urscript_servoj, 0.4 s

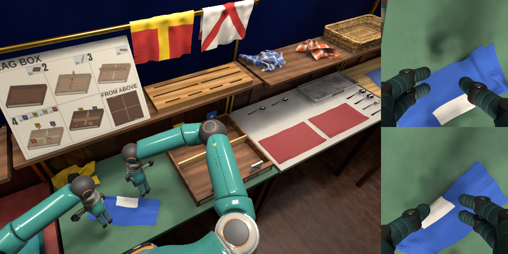R joints 107 49 -95 98 97 -69 -127, 482 -89 873, 0 2 -100, -96 -28 0, 36, tips 0 -27 145, 12 26 146, -12 26 146. L joints 79 44 -58 109 75 -97 -86, 432 82 872, 2 -2 -100, 96 29 1, 36, tips 0 27 145, 12 -26 147, -12 -26 147. Torso joints 451. Base. Camera -85 -11 1795, 61 -35 -71, -48 -88 2
servoj([1.8690, 0.8487, -1.6594, 1.7033, 1.6989, -1.2042, -2.2205]) # right
rq_move(183) # right
set_thumb([0.000, -0.027, 0.145]) # right
set_index([0.012, 0.026, 0.146]) # right
set_middle([-0.012, 0.026, 0.146]) # right
servoj([1.3711, 0.7673, -1.0104, 1.9108, 1.3115, -1.7003, -1.4926]) # left
rq_move(183) # left
set_thumb([0.000, 0.027, 0.145]) # left
set_index([0.012, -0.026, 0.147]) # left
set_middle([-0.012, -0.026, 0.147]) # left
set_torso([0.451])
set_base([0.000, 0.000, 0.0000])

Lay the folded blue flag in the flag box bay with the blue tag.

servoj([1.8383, 0.7583, -1.6331, 1.5818, 1.7025, -1.2199, -2.4838]) # right
rq_move(182) # right
set_thumb([0.000, -0.028, 0.145]) # right
servoj([1.3515, 0.7026, -1.0160, 1.9024, 1.2565, -1.6990, -1.2296]) # left
set_middle([-0.012, -0.026, 0.146]) # left
